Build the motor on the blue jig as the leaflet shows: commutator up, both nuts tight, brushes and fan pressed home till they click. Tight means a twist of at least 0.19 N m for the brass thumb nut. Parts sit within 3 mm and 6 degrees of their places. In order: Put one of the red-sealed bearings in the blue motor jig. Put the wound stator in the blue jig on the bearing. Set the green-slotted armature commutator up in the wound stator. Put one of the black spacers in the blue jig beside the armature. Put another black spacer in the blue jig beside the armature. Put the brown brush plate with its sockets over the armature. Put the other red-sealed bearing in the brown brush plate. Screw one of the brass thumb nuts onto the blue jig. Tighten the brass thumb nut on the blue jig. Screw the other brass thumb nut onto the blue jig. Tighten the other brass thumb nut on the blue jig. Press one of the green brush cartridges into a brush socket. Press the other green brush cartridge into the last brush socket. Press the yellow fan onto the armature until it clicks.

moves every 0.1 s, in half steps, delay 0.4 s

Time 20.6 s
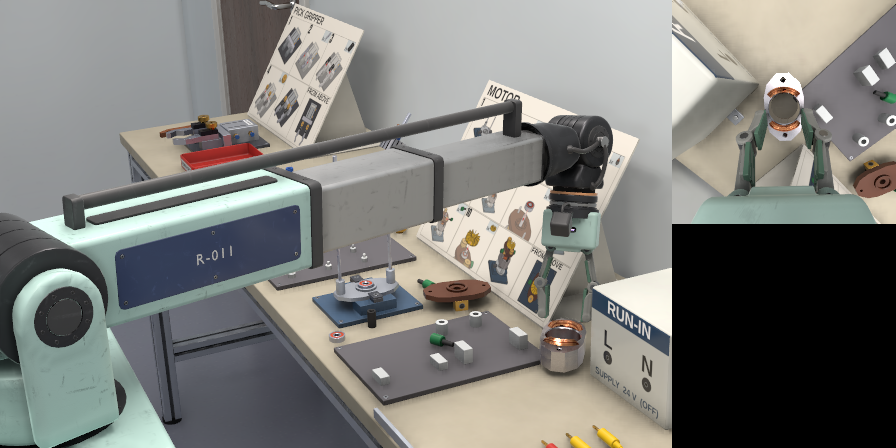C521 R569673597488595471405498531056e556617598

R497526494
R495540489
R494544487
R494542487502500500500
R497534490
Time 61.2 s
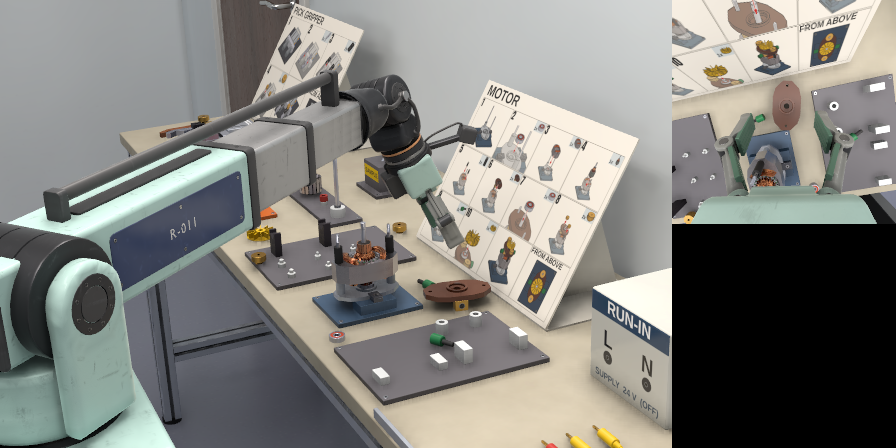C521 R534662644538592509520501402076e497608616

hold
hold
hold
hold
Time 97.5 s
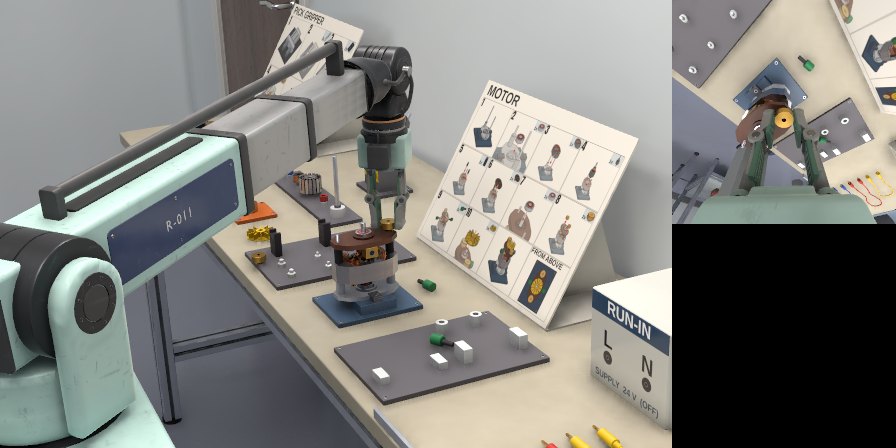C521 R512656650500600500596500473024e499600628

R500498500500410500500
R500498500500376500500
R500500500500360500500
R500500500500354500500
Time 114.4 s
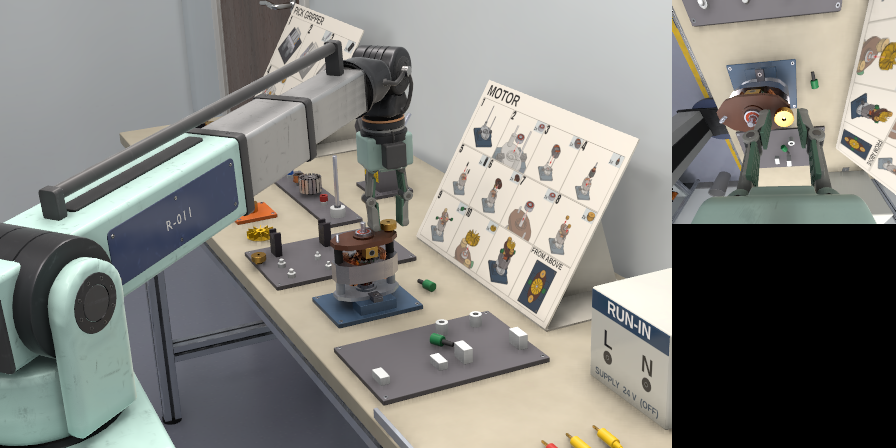C521 R512656650500600500590500543034e499600628

R500500500500360502500
R500500500500360500500
R500500500500360500500
R500498500500362500500
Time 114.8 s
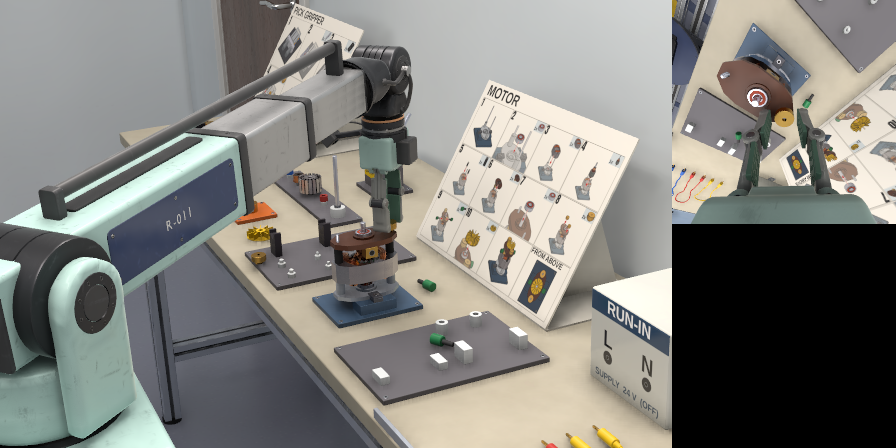C521 R512656650501600499536500593034e499600628

R500498500498362500500
R500500500498362500500
R500500500498362500500
R500500500500362500500
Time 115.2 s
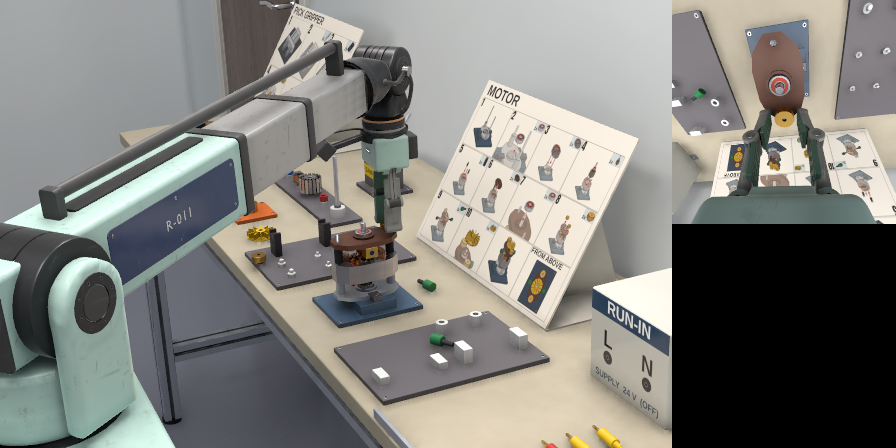C521 R512656650500600500461500592034e499600628

R500500500500362500500
R500500500500360500500
R500500500500360500500
R500500500498368500500
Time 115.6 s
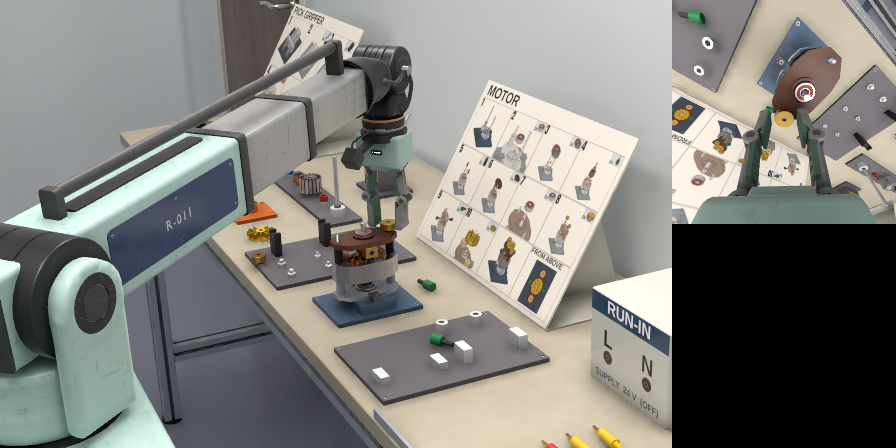C521 R512656650500600499409500540034e499600628

R500500500500404500500
R500500500500444500500
hold
hold
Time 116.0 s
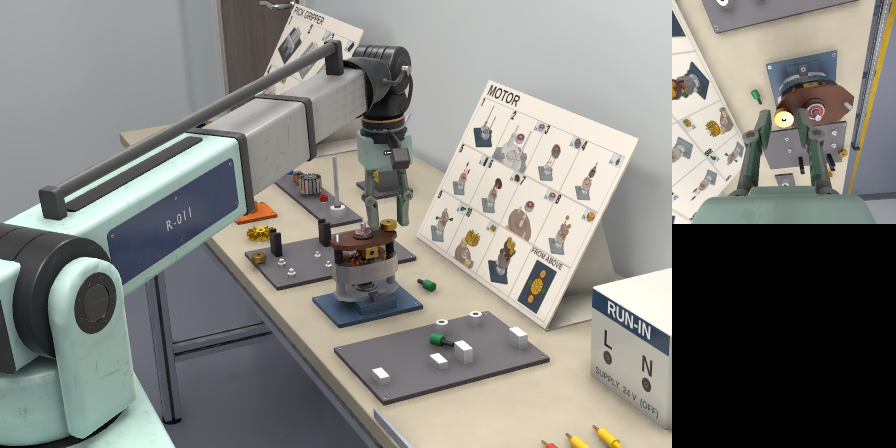C521 R512656650500600500406500466034e499600628

hold
hold
R500500500500500500467
hold
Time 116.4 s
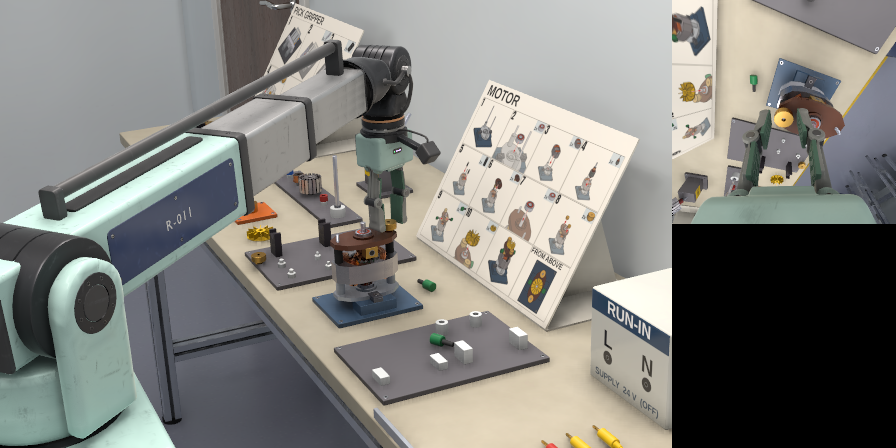C521 R512656650500600500428500431034e499600628

hold
hold
hold
hold
R498500500500508500500
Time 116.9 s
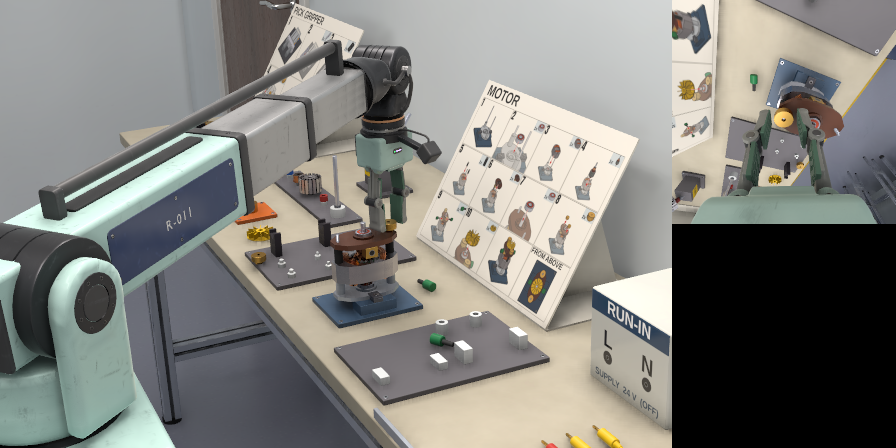C521 R512656650500600500429500430033e499600628

R498500500500542500500
R498500500500582500500
R500500498500614500500
R500500500500628500500
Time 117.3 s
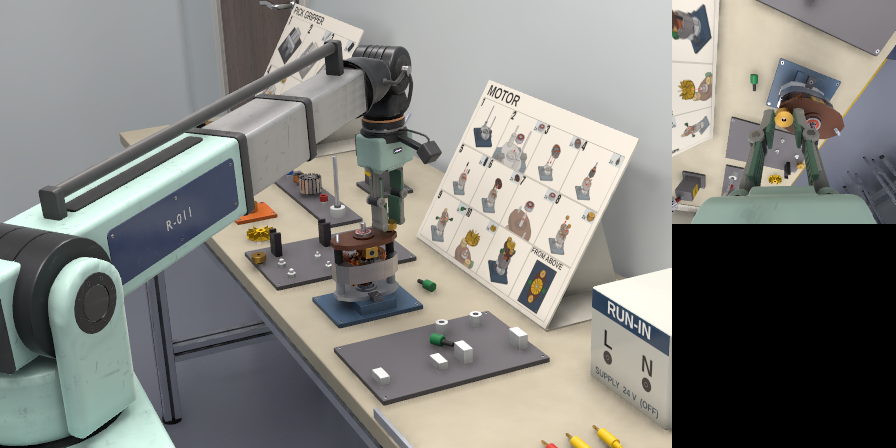C521 R512656650501600500429500430024e499600628

R500500500500634500500
R500500500500636500500
R500500500500636500500
R500500500500636500500
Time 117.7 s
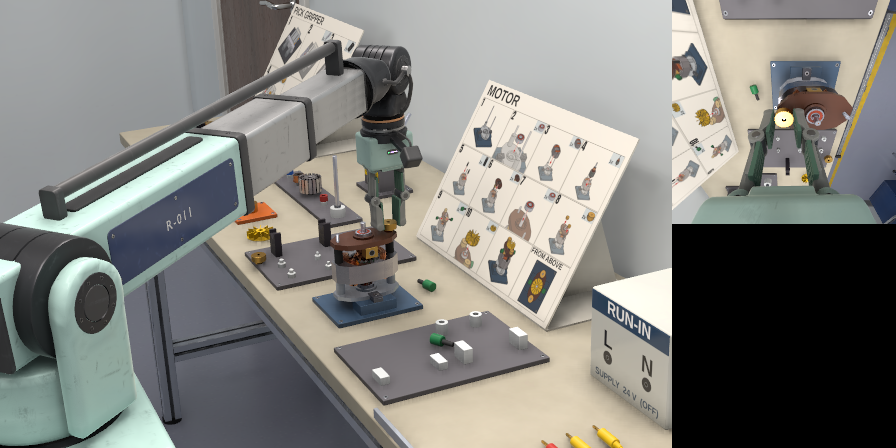C521 R512656650501600500406500467024e499600628

R500500500500636500500
R500500500502638500500
R500500500502638498500
R500500500502638498500
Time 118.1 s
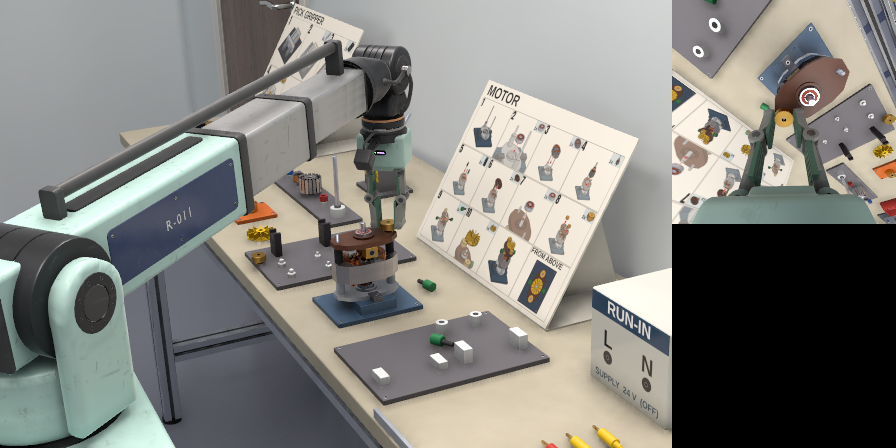C521 R512656650500600499408500539024e499600629

R500500498500636500500
R500500498500636500500
R500500498500636500500
R500500498500638500500
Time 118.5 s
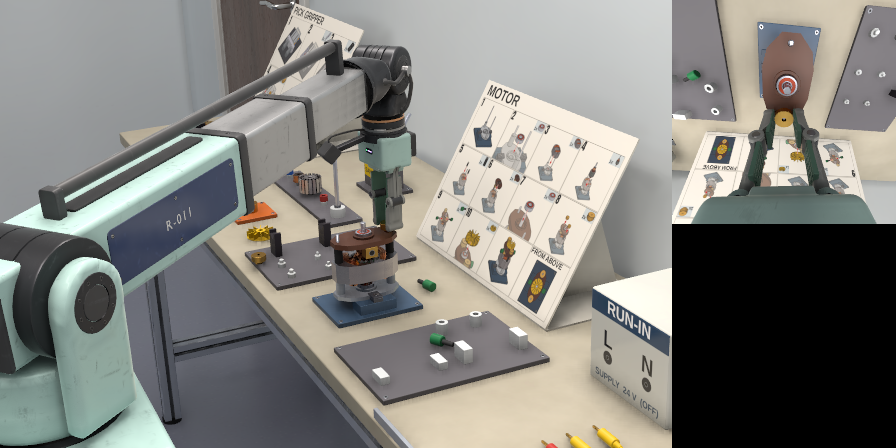C521 R511656650500600500459501591024e499600628

R500500498500638500500
R500500498500640500500
R500500498500640498500
R500500498500632498500
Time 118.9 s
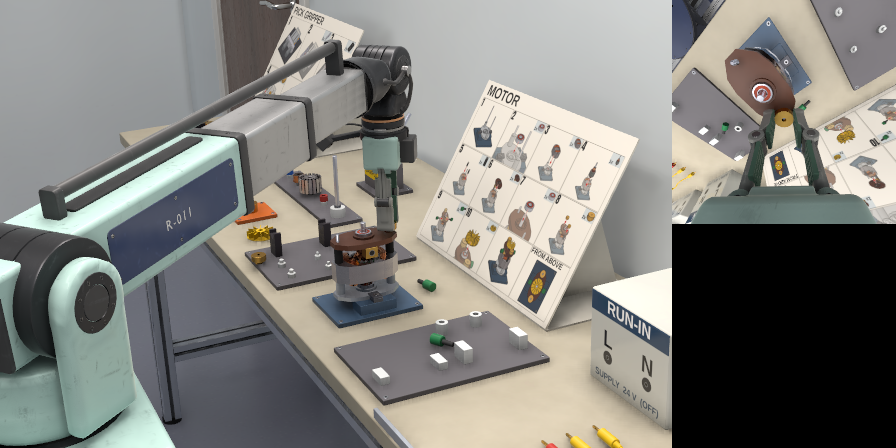C521 R511656650500600499532501595024e499600629

R500500498500596500500
R500500500500556500500
hold
hold
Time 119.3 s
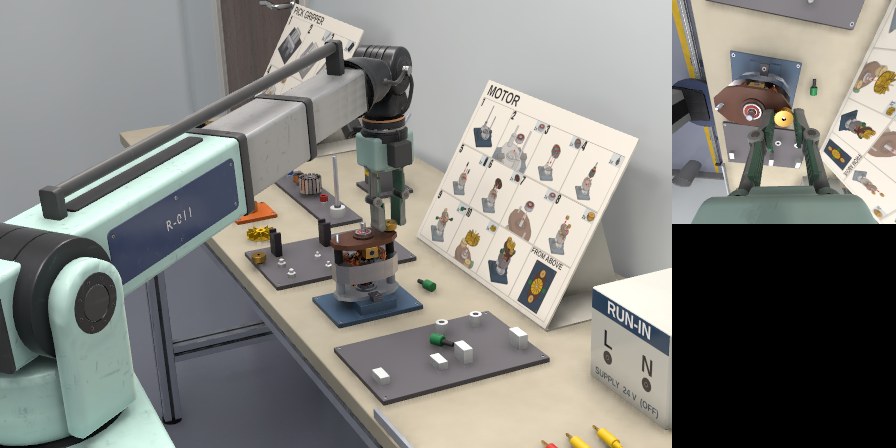C521 R512656650500600499588500547024e499600628

hold
hold
R500500500500502500519
hold
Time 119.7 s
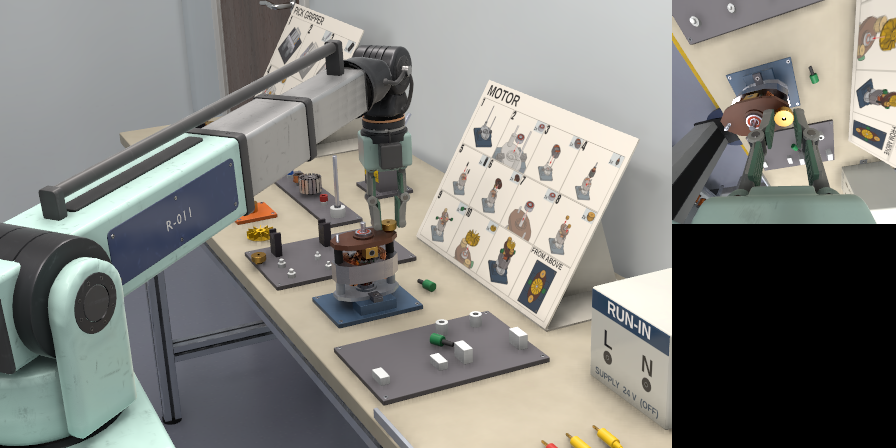C521 R512656650500600499599500517024e499600628

hold
hold
R500500500500492500500
R500498500500456500500
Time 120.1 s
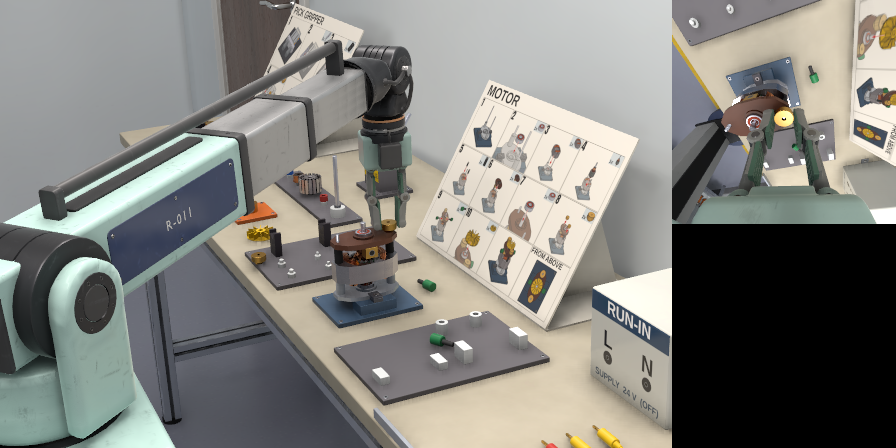C521 R512656650500600499599500516030e499600629

R500498500500412500500
R500496500500378500500
R500496500500362500500
R500496500500356502500
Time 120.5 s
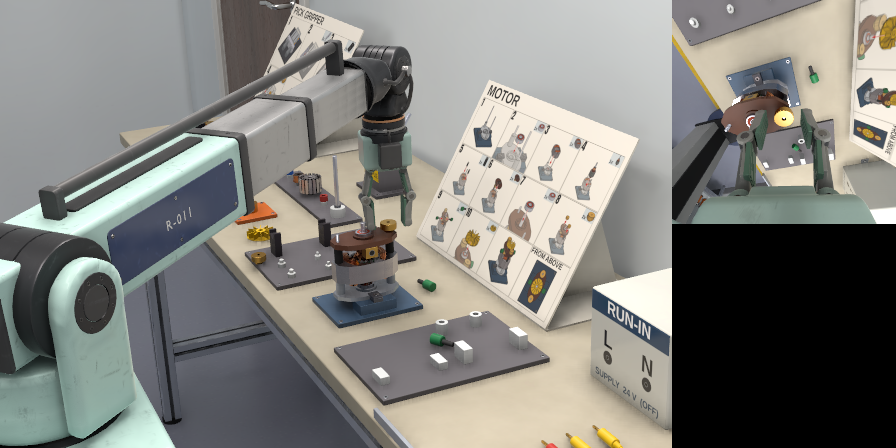C521 R512656650500600499598500518043e499600629

R500496500500354502500
R500496500500354500500
R500496500500354500500
R498496500498354500500
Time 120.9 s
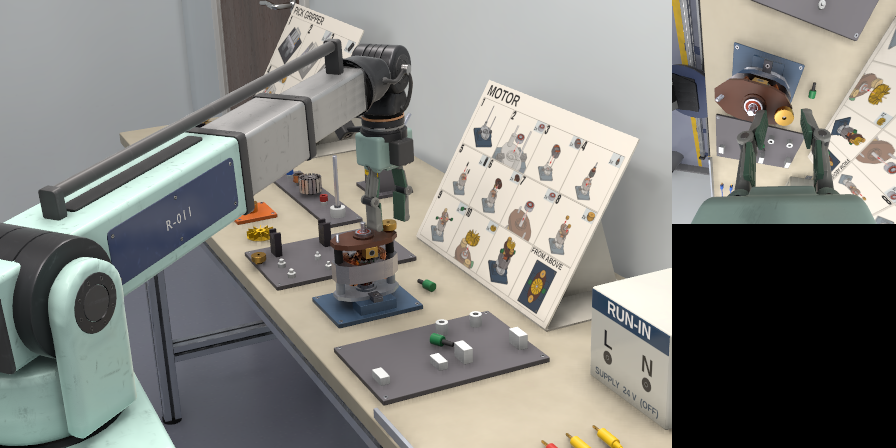C521 R512655650501600500568500573043e499600628

R500496500498352500500
R500494500498352500500
R500494500500352500500
R500496500500354500500
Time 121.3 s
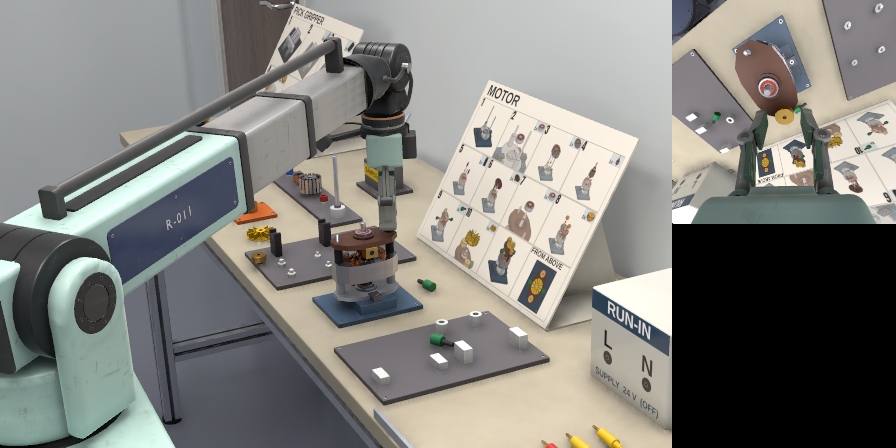C521 R512654650500600500495500600043e499599628

R500496500500354500500
R500496500498354500500
R500496500498352500500
R500496500498352500500
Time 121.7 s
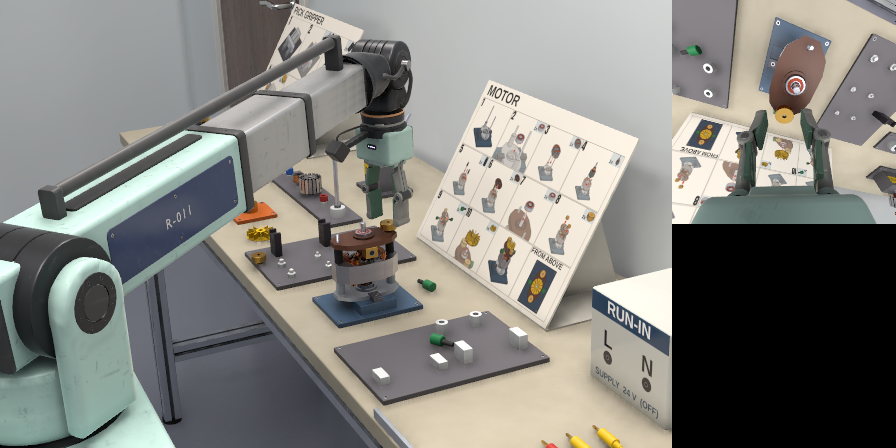C521 R512654650500600500424501565043e499598628

R500494500500360502500
R494484503500396502500
R487478510500436500500
R463484527500460500500
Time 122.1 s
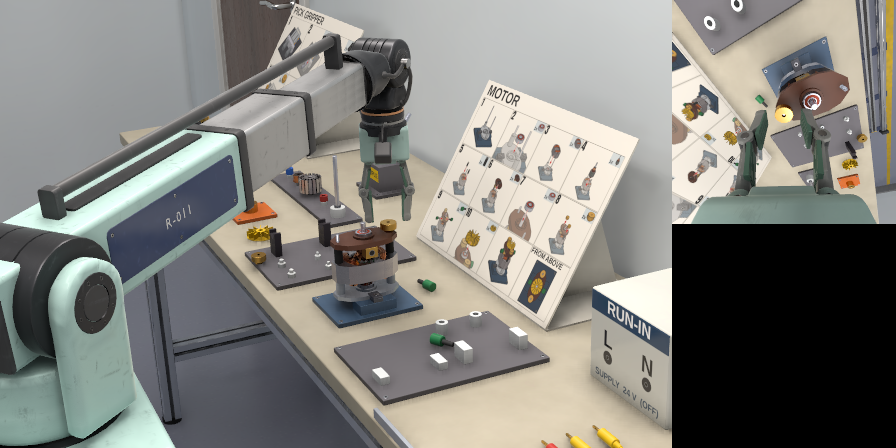C521 R511653650501600499400500491043e499598628

R441498544500466500500
R424514556500462500500
R417524561500456500500
R417528561500452500500
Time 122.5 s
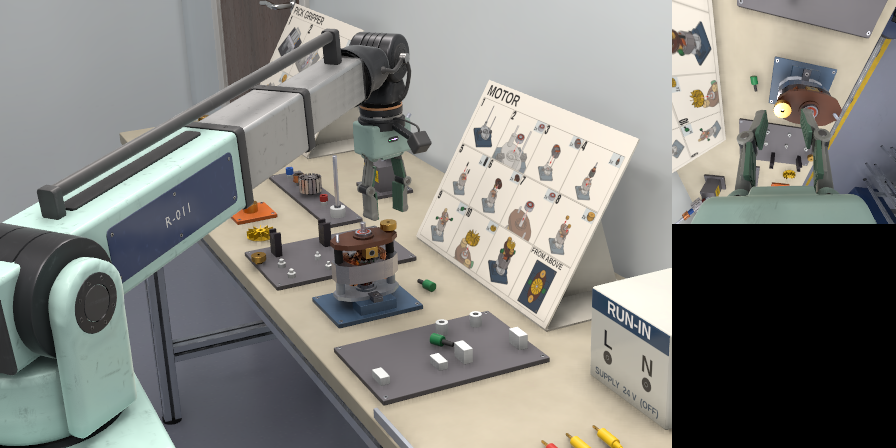C521 R510651651500600500420500440043e499596629

R421530558500450502500
R424530554500450502500
R428530552500450502500
R430530551500450502500
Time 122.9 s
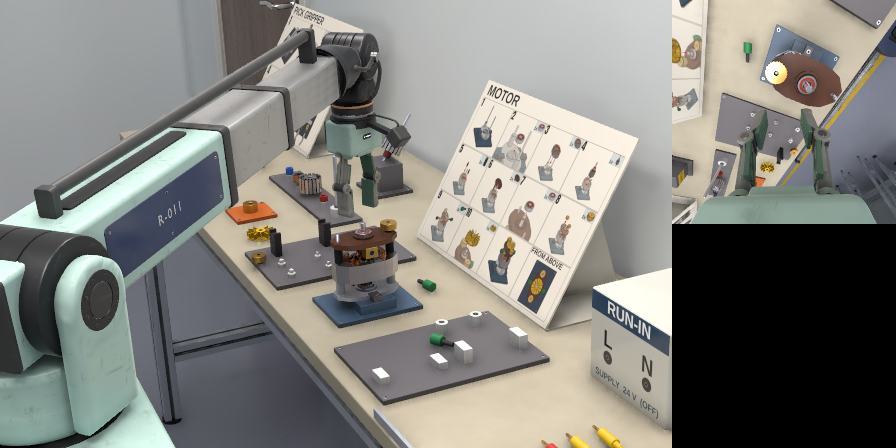C521 R499653659500600499435500424043e490597636

R430528551500450502500
R430530551500448500500
R428530552500448500500
R426532554500450500500
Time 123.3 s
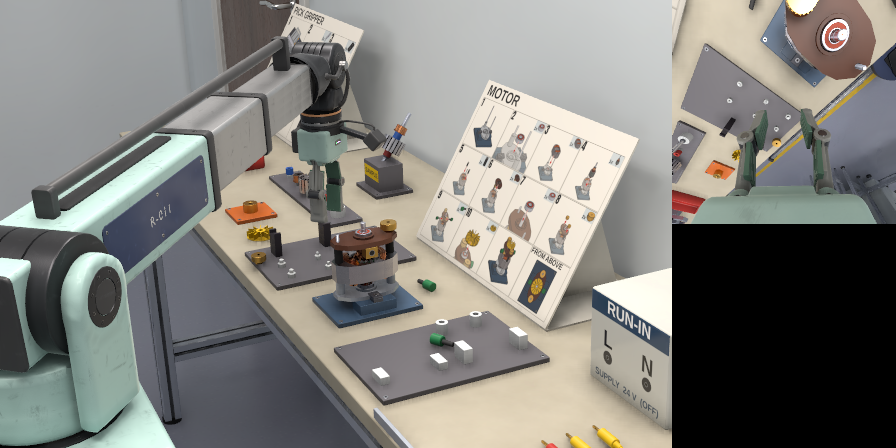C521 R487657668500600499458499409043e479601644

R422532556500450502500
R419538559500452502500
R417542561500454502500
R428542552500462502500
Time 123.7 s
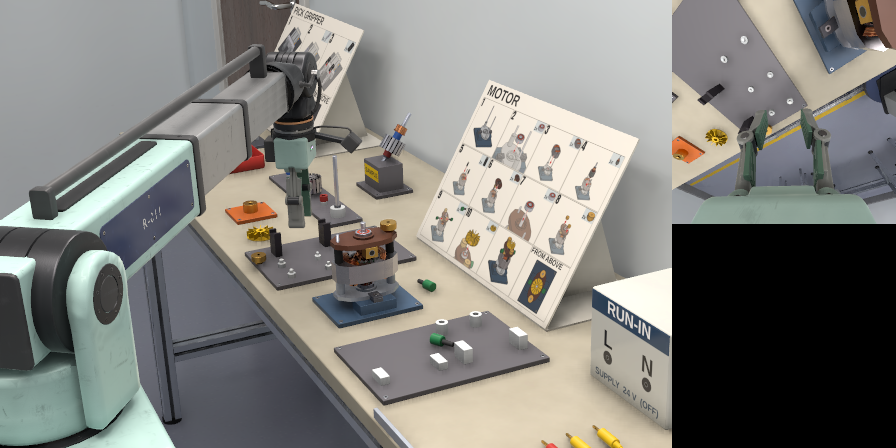C521 R476662676500600499485499401043e470605652

R447538539502472500500
R467526522
R483516512
R495508505500498502500
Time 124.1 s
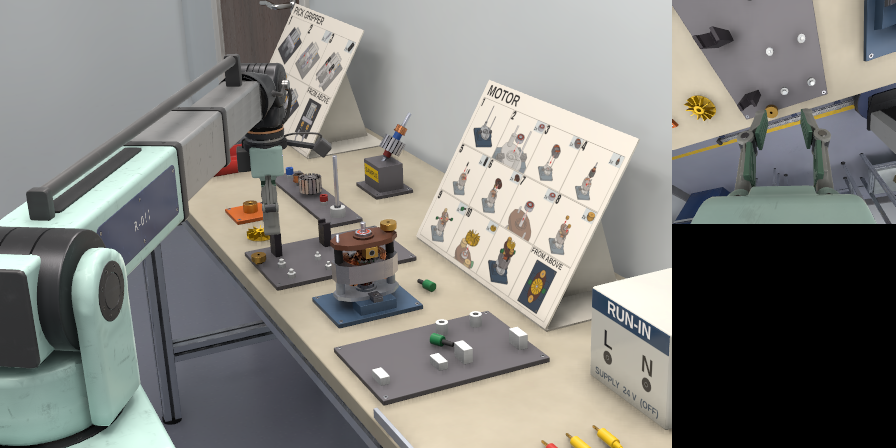C521 R463668685499600499512499401043e459610660

hold
hold
R500500500500500500500
hold
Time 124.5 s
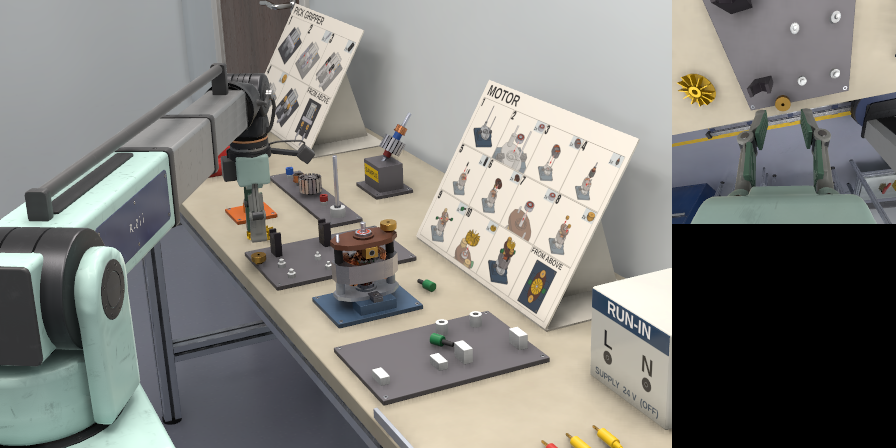C521 R457672689500600499521499402043e453614665

hold
R500518500
R498536500500498498500
R498546500
R498546500501498496500
R500540500
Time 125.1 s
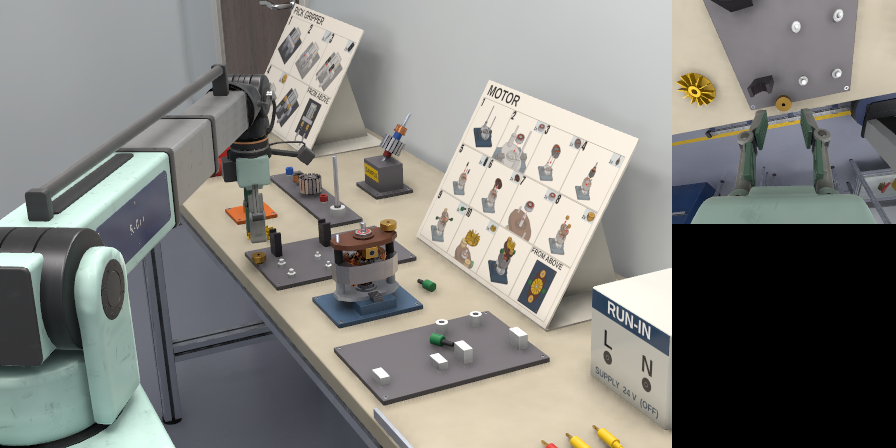C521 R457673689499600499521500402043e453615665

R500534500
R500522500500500500500
hold
hold
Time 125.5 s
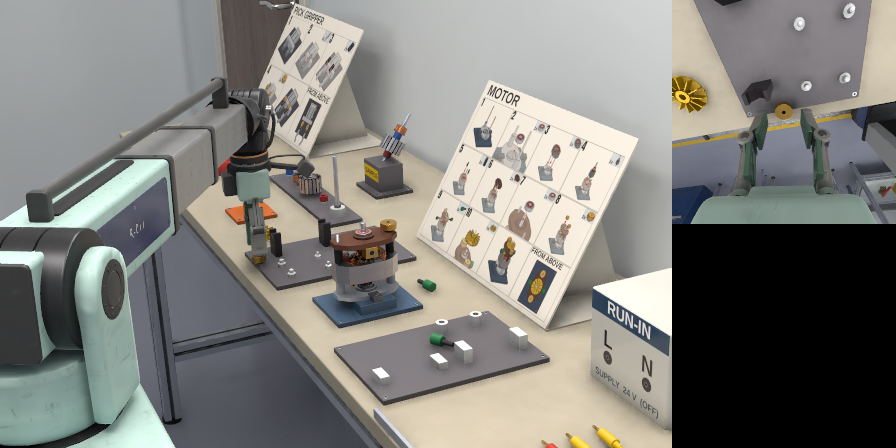C521 R457679689500600499522499402043e453620665

hold
hold
R500500500500500500460
R500500500500500500460
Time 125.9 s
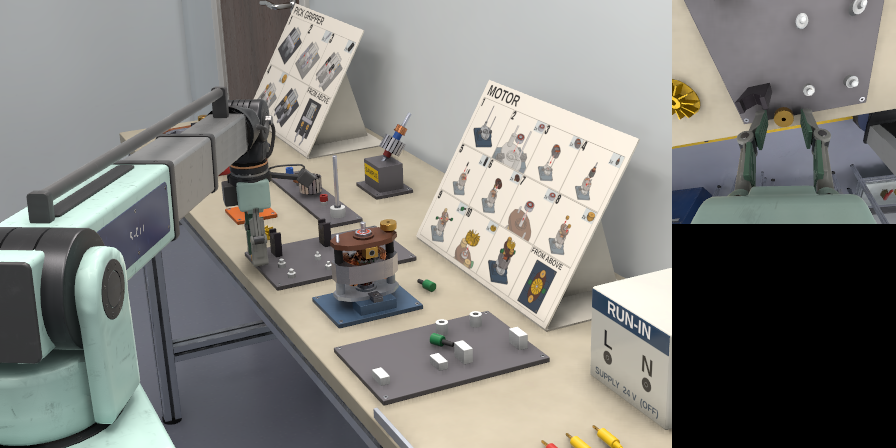C521 R457683689501600500522499402043e452624665

R500500500500500500460
hold
R500500500500500500472
hold
R500492500
R502474500
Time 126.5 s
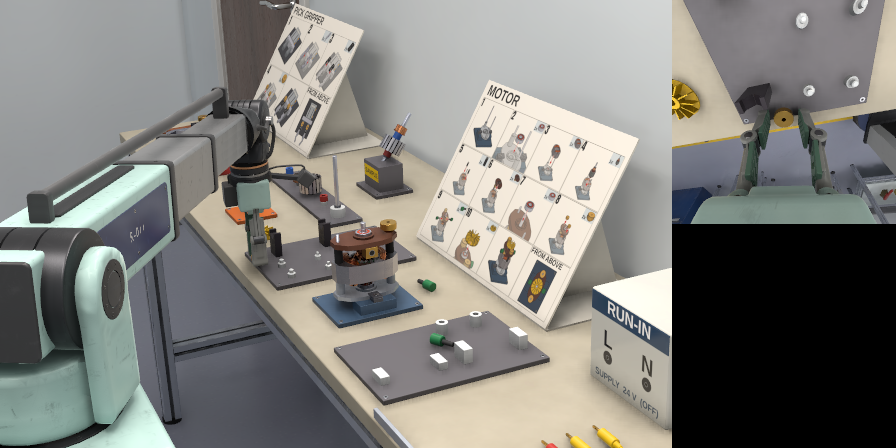C521 R457683689501600500522500402028e452624665

R510456487500498500500
R524444467500494500500
R541436442500490500500
R557434422500486500500
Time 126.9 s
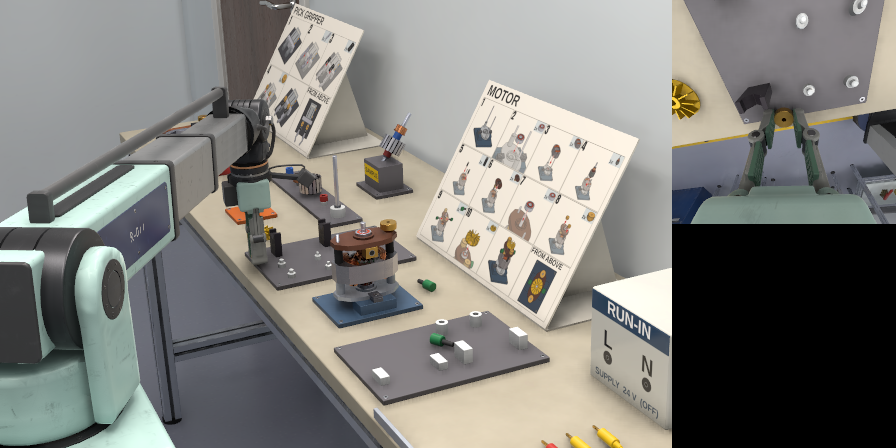C521 R457683689501600500522499402024e452624665

R567432409500482500500
R572432402500478500500
R574434398500476500500
R574434398500474500500
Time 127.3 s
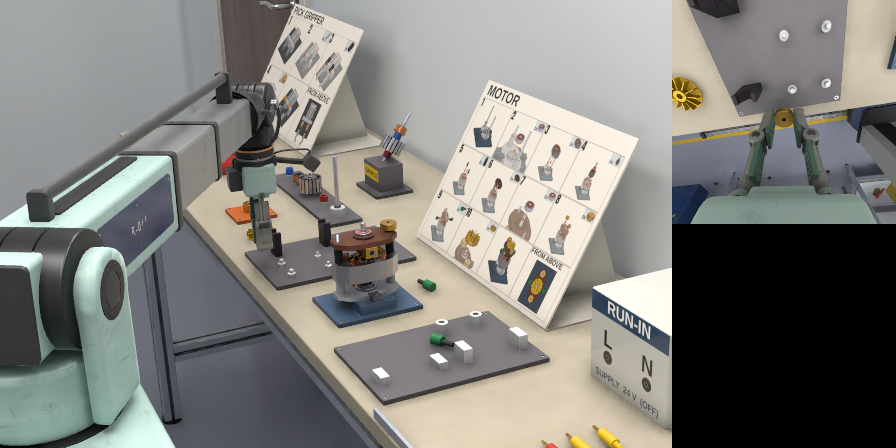C521 R461674684501600500525500403024e455617661

R575436396500474500500
R575438396500476500500
R574444398498478500500
R570452404498482500500
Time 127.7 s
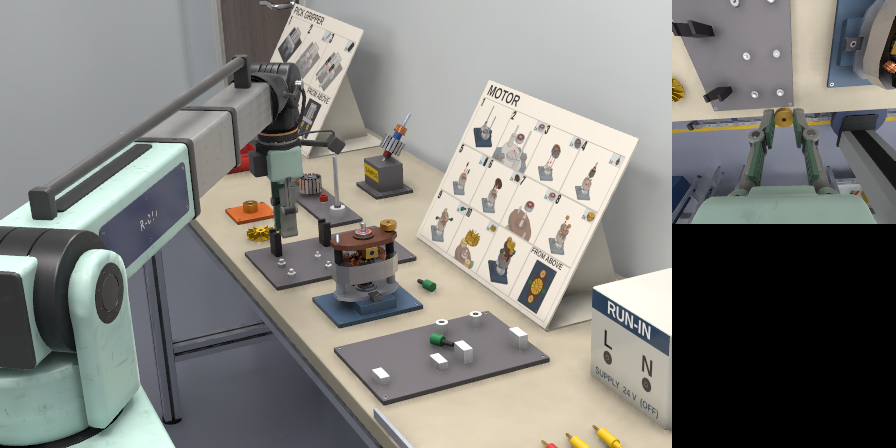C521 R473663668500600500537500407024e464607646

R558468418498486500500
R545488440500490500500
R527502462
R516506480
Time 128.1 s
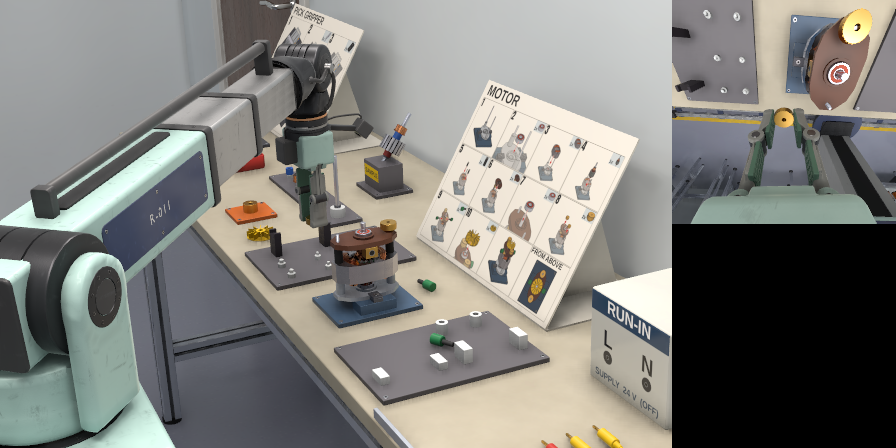C521 R485653652500600501549500413024e474599630

hold
hold
hold
hold
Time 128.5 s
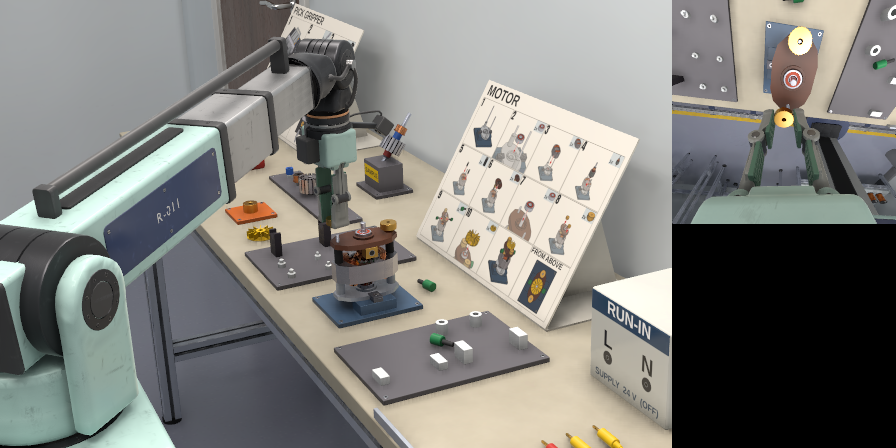C521 R491651643500600500553501415024e481596620

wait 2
R500506498500500498500
R500510498502500498500
R500514498
R500514500
R500516500
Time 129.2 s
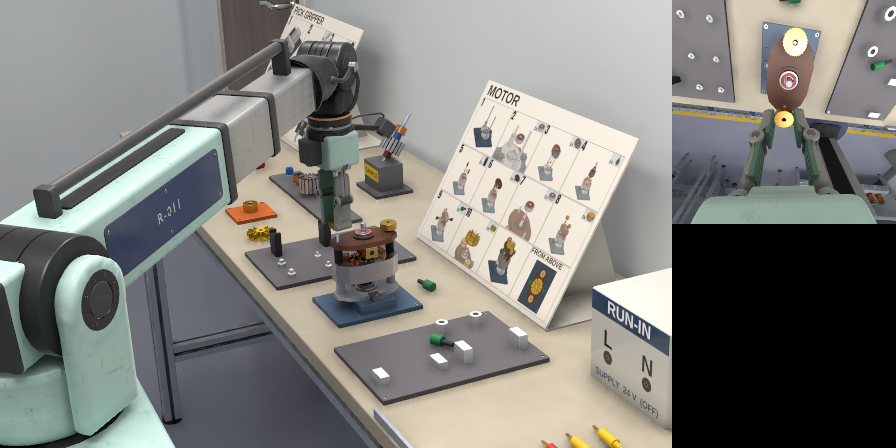C521 R492651642500600500554500416024e482596619

R498518500
R500516498
hold
R500504500
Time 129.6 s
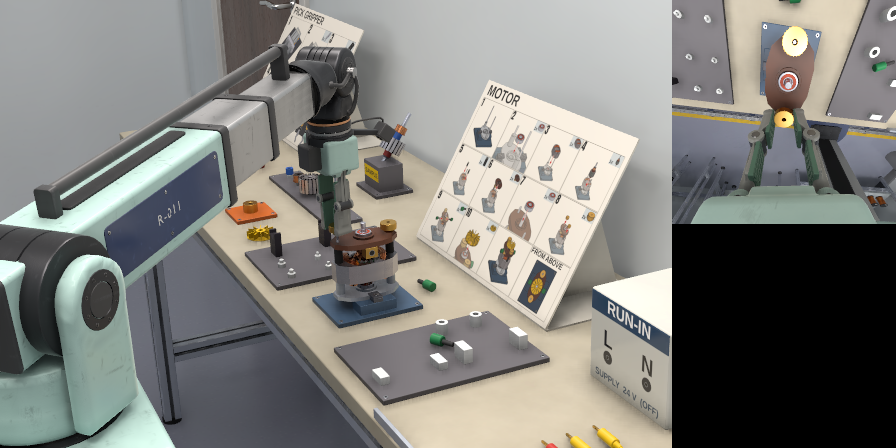C521 R492653642501600501554500416024e481598619

hold
hold
R500502500500542500500
R500502500500586500500
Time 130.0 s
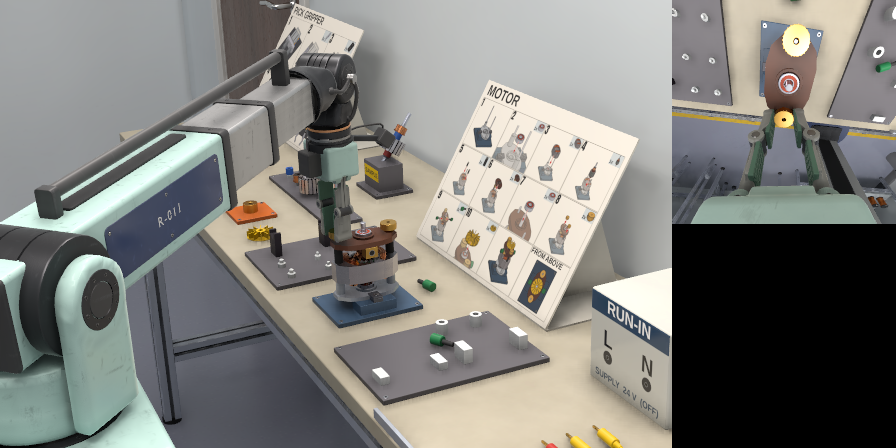C521 R492655642501600501554501416024e481600618

R500502500500622502500
R500502498502636502500
R500502498502642502500
R500502498502642502500
R502502498502644502500
